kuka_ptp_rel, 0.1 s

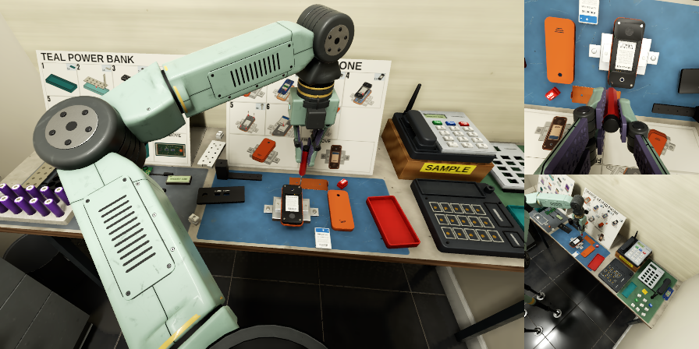R joints -48 106 73 106 70 101 -67, 675 -61 948, 0 0 -100, -9 100 0, 12. Torso joints 589. Base. Head 4 45. Camera 237 5 1320, 70 5 -71, 6 -100 0

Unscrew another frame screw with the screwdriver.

PTP_REL {A1 0.43, A2 -0.76, A3 -0.39, A4 -0.18, A5 0.70, A6 0.83, A7 12.20}
GRIP(0.0)
